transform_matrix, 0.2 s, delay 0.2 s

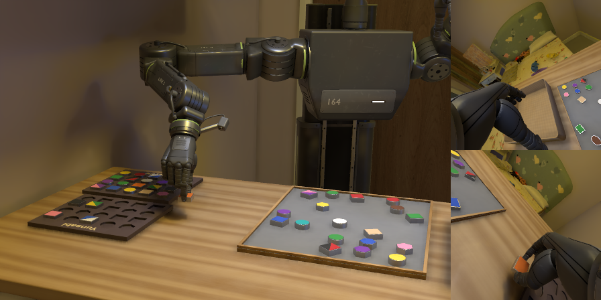R 473 -444 55, 0 0 -100, 98 -19 0, 14, tips 13 21 104, 13 57 106, 5 37 56, -8 34 50, -18 34 45. L 510 55 373, 0 0 -100, -100 0 0, 81, tips 13 10 103, 18 -89 104, 3 -90 105, -11 -90 102, -24 -88 86. Base. Camera 1631 -427 415, -97 5 -23, 5 100 1
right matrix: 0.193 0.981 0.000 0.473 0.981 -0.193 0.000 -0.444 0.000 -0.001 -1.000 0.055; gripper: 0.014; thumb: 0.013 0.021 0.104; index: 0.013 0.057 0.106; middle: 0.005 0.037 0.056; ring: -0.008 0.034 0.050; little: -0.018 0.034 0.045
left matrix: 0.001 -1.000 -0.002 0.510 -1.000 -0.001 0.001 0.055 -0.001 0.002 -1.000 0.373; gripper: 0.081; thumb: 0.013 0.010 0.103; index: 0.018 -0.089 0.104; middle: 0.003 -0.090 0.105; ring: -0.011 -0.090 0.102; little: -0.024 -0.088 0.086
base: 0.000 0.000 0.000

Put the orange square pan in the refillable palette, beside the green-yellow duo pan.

right matrix: 0.325 0.946 -0.003 0.447 0.946 -0.325 -0.005 -0.560 -0.005 -0.002 -1.000 0.055; gripper: 0.000; thumb: 0.014 0.028 0.103; index: 0.014 0.049 0.104; middle: 0.005 0.037 0.057; ring: -0.008 0.035 0.050; little: -0.017 0.034 0.046
